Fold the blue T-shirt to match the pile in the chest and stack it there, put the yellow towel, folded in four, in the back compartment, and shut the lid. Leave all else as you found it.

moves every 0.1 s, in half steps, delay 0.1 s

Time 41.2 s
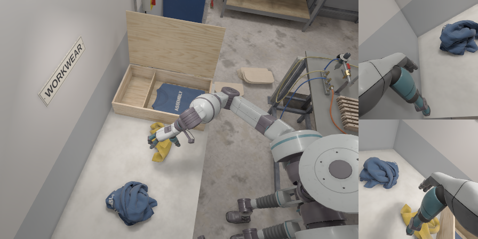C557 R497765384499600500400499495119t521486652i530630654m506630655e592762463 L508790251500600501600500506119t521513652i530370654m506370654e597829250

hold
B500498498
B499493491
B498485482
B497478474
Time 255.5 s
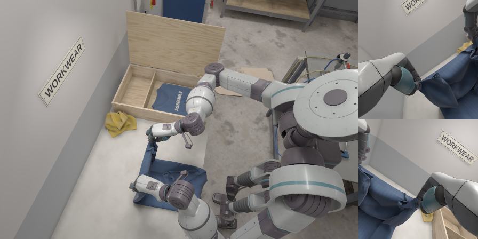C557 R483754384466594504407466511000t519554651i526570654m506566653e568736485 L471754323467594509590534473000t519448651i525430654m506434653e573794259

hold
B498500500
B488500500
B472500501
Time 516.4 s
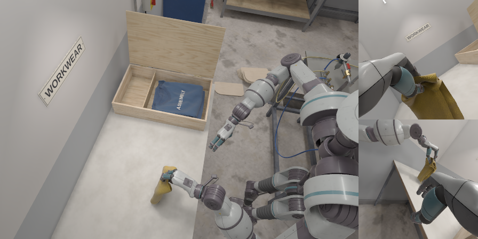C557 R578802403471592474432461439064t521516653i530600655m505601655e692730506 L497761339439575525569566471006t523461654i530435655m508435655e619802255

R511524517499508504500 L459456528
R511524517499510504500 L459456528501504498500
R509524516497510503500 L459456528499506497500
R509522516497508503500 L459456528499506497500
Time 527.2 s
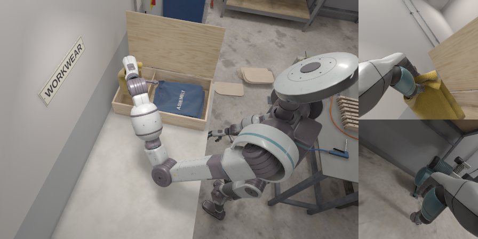C557 R603940492481598504405480524064t521516653i530600655m505601655e697797462 L445720490474573564527569433005t525460654i530434655m508436655e497772356

hold
hold
hold
hold
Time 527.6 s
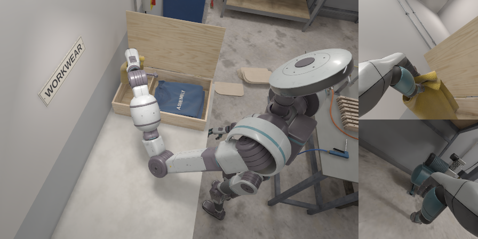C557 R604940494480598505406480526064t521516653i530600655m505601655e697797462 L447719494475572565525569432005t525460654i530434655m508436655e496772358

hold
hold
hold
hold
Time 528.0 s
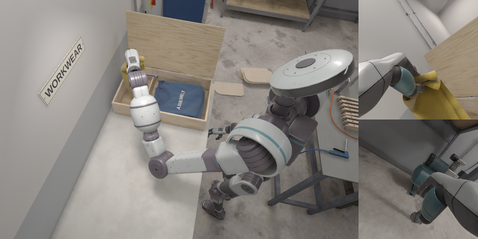C557 R604940494480598505406480526064t521516653i530600655m505601655e697798462 L447720495476572565525569432005t525460654i530434655m508436655e496772358

hold
hold
hold
hold
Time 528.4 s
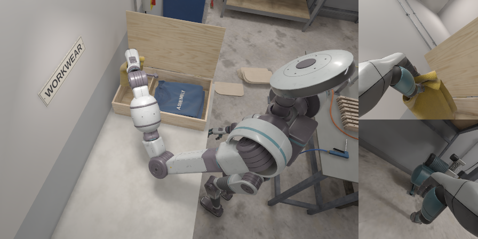C557 R604940494480598505406480526064t521516653i530600655m505601655e697798462 L447719494475572565525569432005t525460654i530434655m508436655e496772358

hold
hold
hold
hold
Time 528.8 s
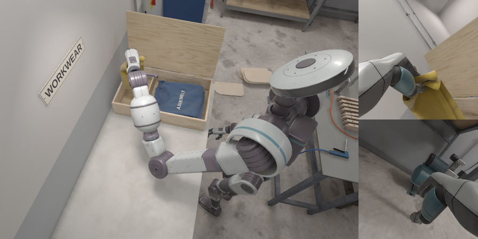C557 R604940494480598505406480526064t521516653i530600655m505601655e697798462 L447719494475572565525569432005t525460654i530434655m508436655e496772358

hold
hold
hold
hold
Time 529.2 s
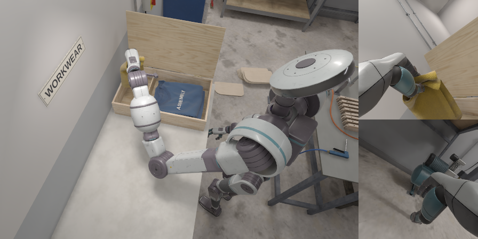C557 R604940494480598505406480526064t521516653i530600655m505601655e697798462 L447719494475572565525569432005t525460654i530434655m508436655e496772358

hold
hold
hold
hold
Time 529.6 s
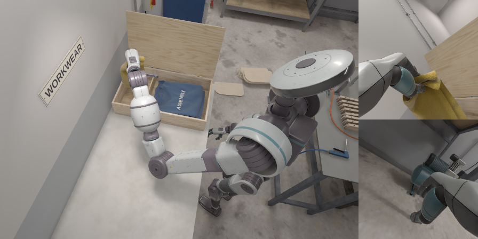C557 R604940494480598505406480526064t521516653i530600655m505601655e697798462 L447719494476572565525569432005t525460654i530434655m508436655e496772358

hold
hold
hold
hold
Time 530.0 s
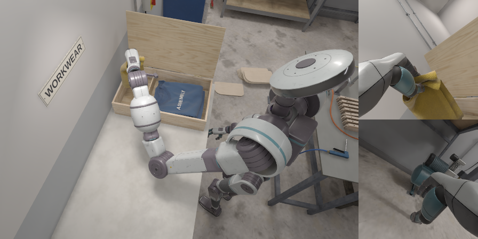C557 R604940494480598505406480526064t521516653i530600655m505601655e697798462 L447719494475572565525569432005t525460654i530434655m508436655e496772358

hold
hold
hold
hold
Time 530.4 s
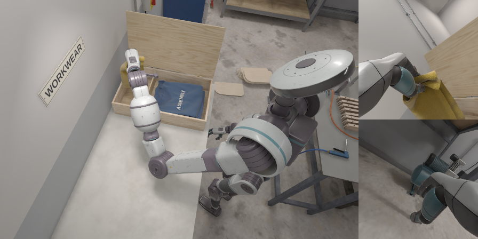C557 R604940494480598505406480526064t521516653i530600655m505601655e697798462 L447719494476572565525569432005t525460654i530434655m508436655e496772358

hold
hold
hold
hold
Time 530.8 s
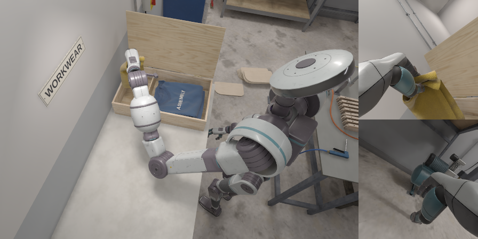C557 R604940494480598505406480526064t521516653i530600655m505601655e697798462 L447719494476572565525569432005t525460654i530434655m508436655e496772358

hold
hold
hold
L499500502500502500500
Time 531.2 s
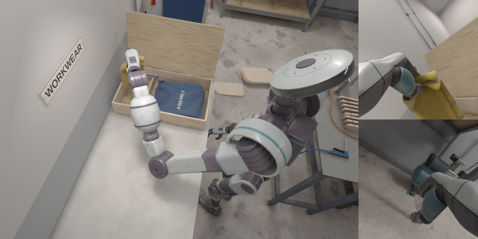C557 R604940494480598505406480526064t521516653i530600655m505601655e697798462 L447719494475572565525569432005t525460654i530434655m508436655e496772358

L499500516500508500500
L498500531502514501500
L495500539502516501500
L495502539500518500500
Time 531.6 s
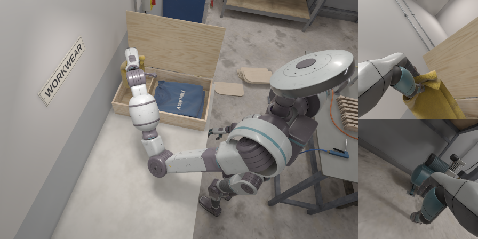C557 R604940494480598505406480526064t521516653i530600655m505601655e697798462 L447719499480572567520570431005t525460654i530434655m508436655e493768360

L495498539502518501500
L496498537503518499500
L497500539503518499500
L497500539502518501500
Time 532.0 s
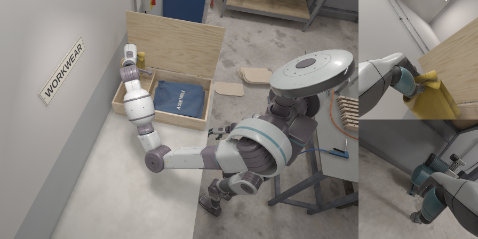C557 R604940494480598505406480526064t521516653i530600655m505601655e697798462 L447719506488571569512570430005t526460654i530434655m508436655e491764364

L499500540502518501500
L500502538502518501500
L498502537500516500500
L500504536500514500500
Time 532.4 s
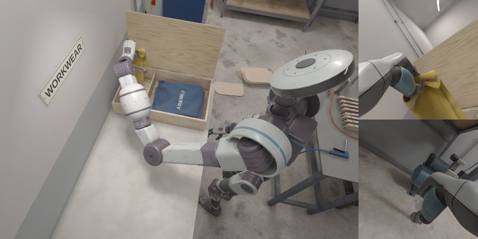C557 R604940494481598505406480526064t521516653i530600655m505601655e697798462 L447720516498571571502571429005t526460654i530434655m508436655e489758373

L502504537503512499500
L502506537502512501500
L502504537502512501500
L503504535500512500500
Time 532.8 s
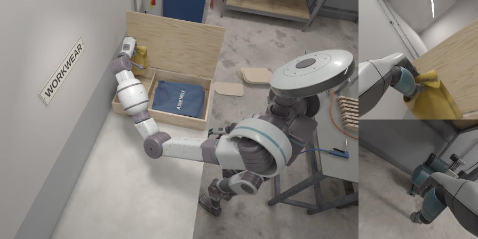C557 R604940494481598505406480526064t521516653i530600655m505601655e697798462 L447721523504570571496571430005t526460655i530434655m508436655e489755379

L505506535500512500500
L502506537502510501500
L502504537502510501500
L502504532500510500500
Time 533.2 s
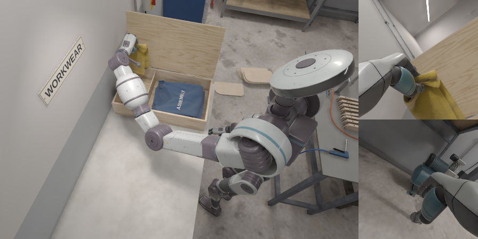C557 R604940494481598505406480526064t521516653i530600655m505601655e697798462 L448722532511570571489572431005t527460655i530434655m508436654e491750390

L504502520500508500500
L500500506
hold
hold
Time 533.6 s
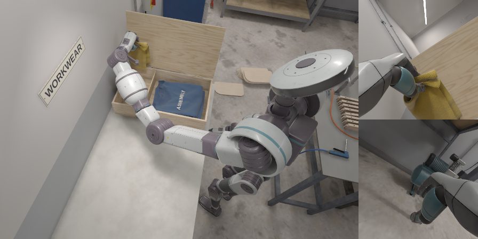C557 R604940494481598505406480526064t521516653i530600655m505601655e697798462 L449723536514570570486572432005t527460655i530434655m508436654e491747393

hold
hold
L501502503
hold
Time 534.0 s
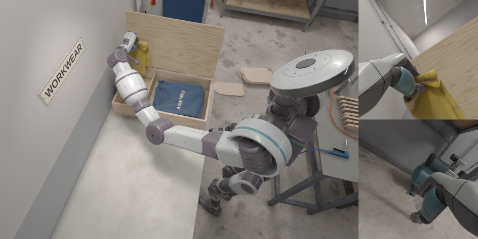C557 R604940494480598505406480526064t521516653i530600655m505601655e697798462 L449722536514570570486572432005t527460655i530434655m508436654e491747393

hold
hold
hold
hold
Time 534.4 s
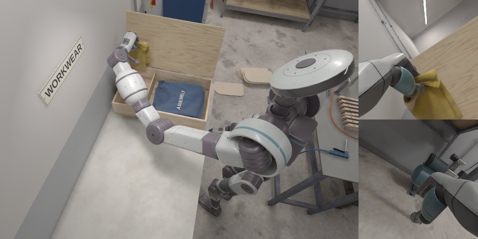C557 R604940494480598505406480526064t521516653i530600655m505601655e697798462 L449723536514570570486572432005t527460655i530434655m508436654e491747393

hold
hold
hold
hold
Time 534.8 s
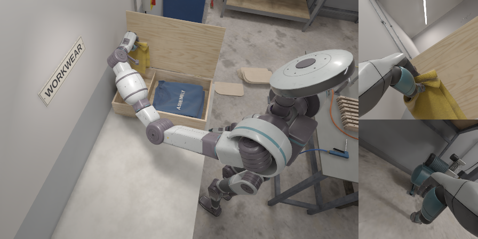C557 R604940494480598505406480526064t521516653i530600655m505601655e697798462 L449723536514570570486572432005t527460655i530434655m508436654e491747393

hold
hold
L501516504
L504532508502500501500
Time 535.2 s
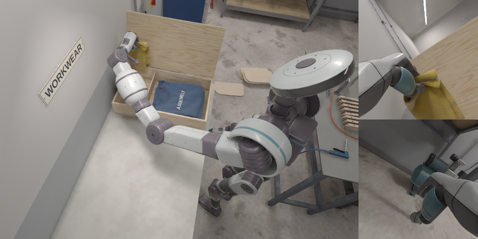C557 R604940494480598505406480526064t521516653i530600655m505601655e697797462 L449723536514570570486572432005t527460655i530434655m508436654e492748393

L506542508503500499500
L504540508
L502538507502502501500
L503540510502502501500
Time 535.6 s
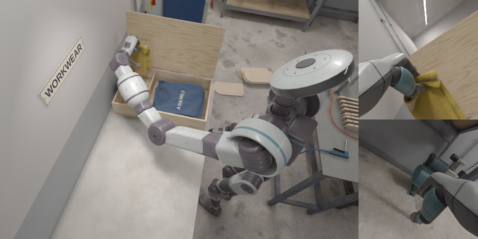C557 R604940494480598505406480526064t521516653i530600655m505601655e697798462 L450731538514569571487573433005t527460655i530434655m508436654e494752394

L505542510
L504542512502500501500
L502540511
L502540511
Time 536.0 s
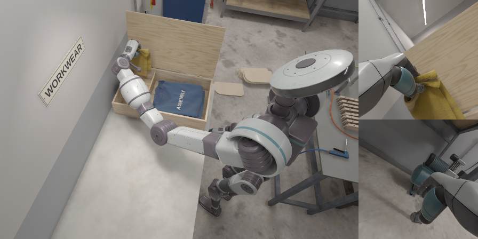C557 R604940494480598505406480526064t521516653i530600655m505601655e697798462 L451740540515568572486574434005t527460654i530434655m508436654e498755396

L501540509
L503542510503500499500
L501540509
L501538504
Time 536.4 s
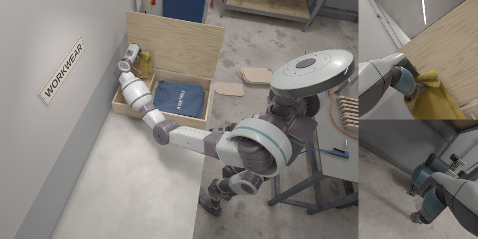C557 R604940494480598505406480526064t521516653i530600655m505601655e697798462 L451749542515567573487574434005t527460654i530434655m508436654e501757398

L499528497
L499526489497500501500
L498522482
L495520477497500501500
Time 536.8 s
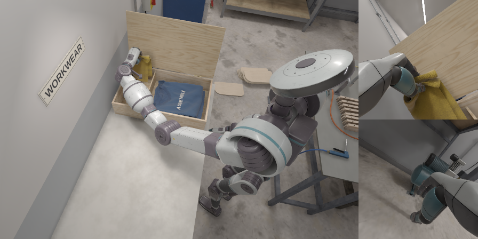C557 R604940494480598505406480526064t521516653i530600655m505601655e697797462 L451755541515568572486574434005t527460654i530434655m508436654e502760397

L495522473497500501500
L493522470497500501500e492514470
L494526468496502501500
L493530466496502501500
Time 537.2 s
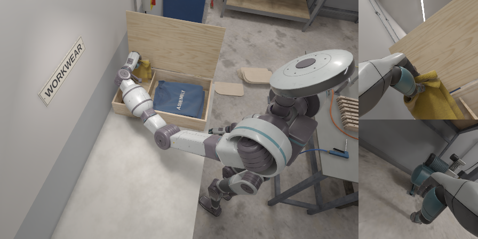C557 R604940494480598505406480526064t521516653i530600655m505601655e697798462 L450760536514569571486572432005t527460655i530434655m508436654e500763391

L493530464493500502500
L495532465491500501500
L495536465491502501500
L493538464491502501500
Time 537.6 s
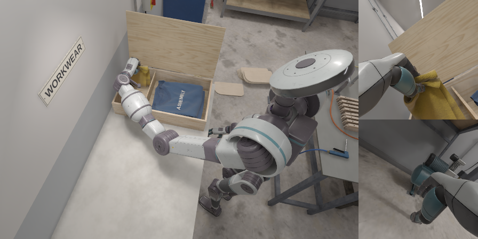C557 R604940494480598505406480526064t521516653i530600655m505601655e697798462 L448767528513573567486568428005t527460655i530434655m508437654e500766384

L493536466491500501500
L492536463490500503500
L493536464490502503500
L495536466489502501500
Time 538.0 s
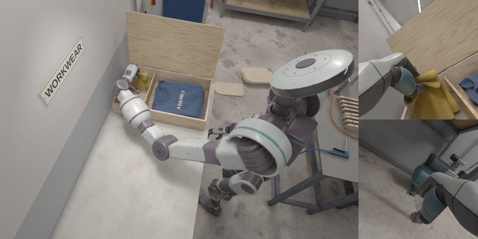C557 R604940494480598505406480526064t521516653i530600655m505601655e697798462 L446776520512577562484563424004t527460655i530434655m508437654e499768378

L495536466489500501500
L494536468489500502500
L493534470488500504500
L493530470487500502500
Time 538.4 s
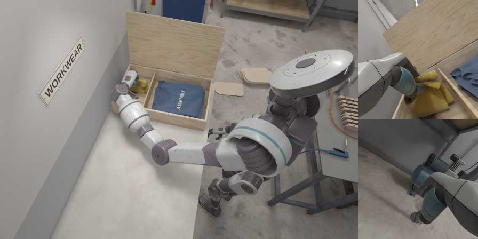C557 R604940494480598505406480526064t521516653i530600655m505601655e697798462 L445784513511582556484557419004t527461655i530434655m508437654e498770372

L495532471487502502500
L493534470489502502500
L493534470489500502500
L495532471489500502500
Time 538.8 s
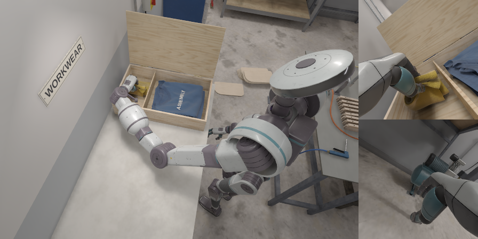C557 R604940494480598505406480526064t521516653i530600655m505601655e697798462 L444791506510587548482549415004t527461655i530435655m508437654e497770368

L498518482
L498506493496500501500
hold
hold
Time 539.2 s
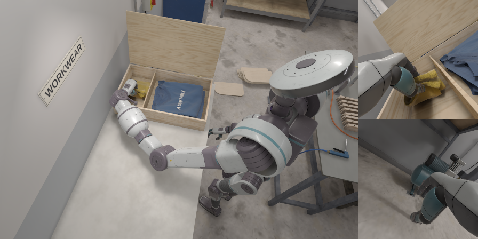C557 R604940494480598505406480526064t521516653i530600655m505601655e697798462 L443794503509589545482545413004t527461655i530435655m508437654e496770367

hold
hold
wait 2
L500502500
L501504498497500501500
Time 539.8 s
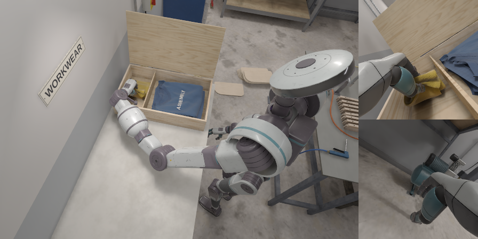C557 R604940494480598505406480526064t521516653i530600655m505601655e697798462 L443794503509589544482545413004t527461655i530435655m508437654e496770367

L500508494
L498508493496500501500
L498508493496500501500
L498506493496500501500
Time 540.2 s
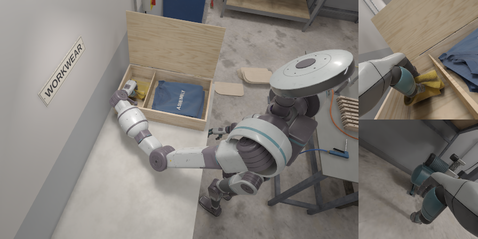C557 R604940494480598505406480526064t521516653i530600655m505601655e697798462 L443796502508590542482543412004t527461655i530435655m508437654e496770366

L498508493496502501500
L498508493496502501500
L498508493495500502500
L500510494495500502500
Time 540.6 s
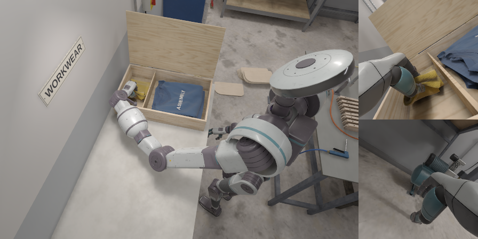C557 R604940494480598505406480526064t521516653i530600655m505601655e697798462 L442798500508592539482540410004t527461655i530435655m508437654e495770365

L500508494496500501500
L498506493496500501500
L498508493496500501500
L498508493496500501500
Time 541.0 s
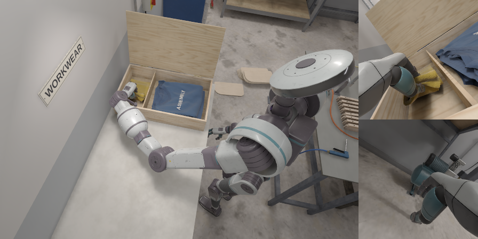C557 R604940494480598505406480526064t521516653i530600655m505601655e697798462 L442800498507593537481537409004t527461655i530435655m508437654e495770364

L498510493496500501500
L498508493496500501500
L500508494493500502500
L498508493
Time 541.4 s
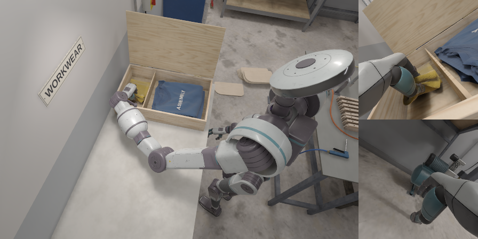C557 R604940494480598505406480526064t521516653i530600655m505601655e697798462 L442802497507594533482534408004t527461655i530435655m508437654e495769364

L498508493496500501500
L500510494494500500500
L500508494493502502500
L498508493493502502500
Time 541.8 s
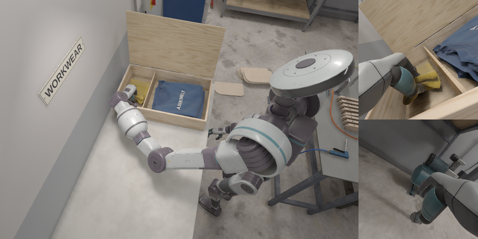C557 R604940494480598505406480526064t521516653i530600655m505601655e697798462 L442804495506595530481531407004t527461655i530435655m508437654e494769363

L498510493493500502500
L499508496
L499508496496500501500
L498508493494500500500
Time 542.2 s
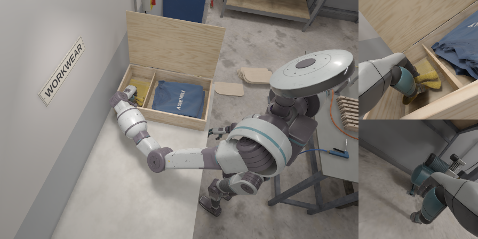C557 R604940494480598505406480526064t521516653i530600655m505601655e697798462 L441806494505596527481527406004t527461655i530435655m508437654e494768363

L498508493493500502500
hold
hold
hold
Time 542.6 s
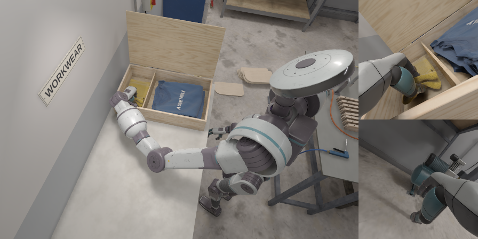C557 R604940494480598505406480526064t521516653i530600655m505601655e697798462 L441807493505597524481524405004t527461655i530435655m508437654e493768363

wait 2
Lt498466488i499518492m499507496
L501498498t496482495i500504497m498498499
L501498498498500499500t495490498i500498499m499495500
L501498498t494494498i499494499m500492500
L500498500t494492498i499498499m500496500
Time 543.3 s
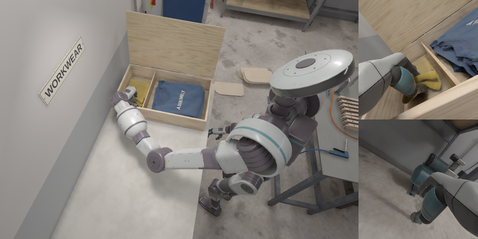C557 R604940494480598505406480526064t521516653i530600655m505601655e697798462 L441807493505597523481524405009t525460655i530430655m506431654e493768363

L498498499t494495498i499497499m500495500
L498496499t496495498m500497500
L499494497497500501500t497499498i500496499m500494500
L499492497t498498498i500499499m500497500
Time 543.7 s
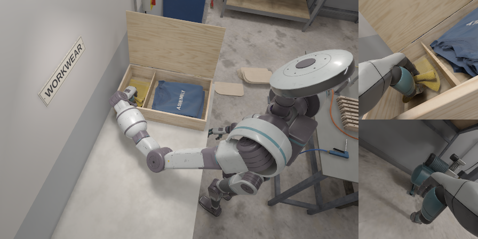C557 R604940494480598505406480526064t521516653i530600655m505601655e697798462 L441806492505597523481524405012t521458654i529425655m506425655e493767363

L499486496497500501500t499503498i500496499m500495499e489488494
L498480493496500501500
L497470490t500508500i500494500m500494500
L499470489496500499500t501507501i500496501m500498501
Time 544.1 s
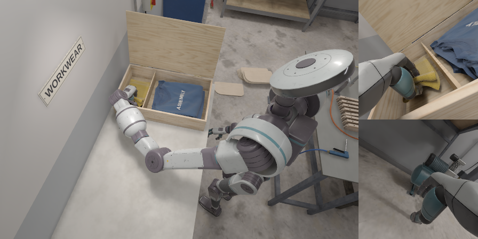C557 R604940494480598505406480526064t521516653i530600655m505601655e697797462 L440802491504598520481521404020t519460651i529420654m506419654e491765361

L499464489496500501500t502509502i500495501m500496501
L497454490t502505501i500498500m500498500
L498450489498500499500t501506501i500495500m500495500
L501448492496500499500t501501500i500499500m500499500
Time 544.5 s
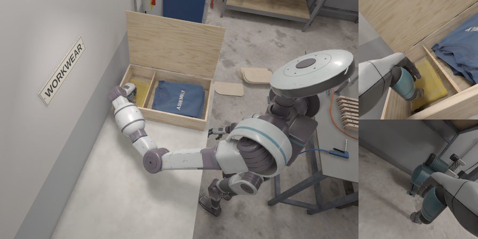C557 R604940494480598505406480526064t521516653i530600655m505601655e697797462 L440794489503598518481518404034t521469653i529415654m506415655e488762359

L504448495496498499500t500504500i500497500m500497500
L505450498497496501500t500501500i500499500m500499500
L506452500497494501500t500505500i500496500m500496500
L508448503496494501500t500501500i500499500m500499500
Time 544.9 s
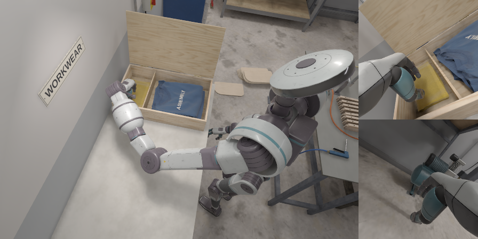C557 R604940494480598505406480526064t521516653i530600655m505601655e697798462 L441783487503599516483516403040t521472653i530412654m506412655e486758358

L509448505496494499500t500504500i500497500m500497500
L507454505498494499500
L506472502i500498500
hold
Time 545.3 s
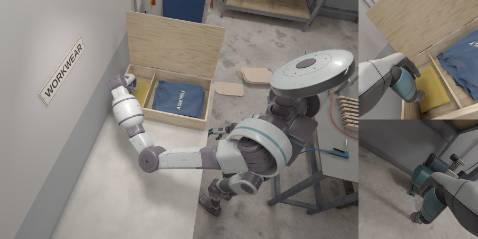C557 R604940494480598505406480526064t521516653i530600655m505601655e697797462 L442773488502599514487514402047t521476653i530409654m506408655e484755359

hold
hold
Le494492498
Le485478488
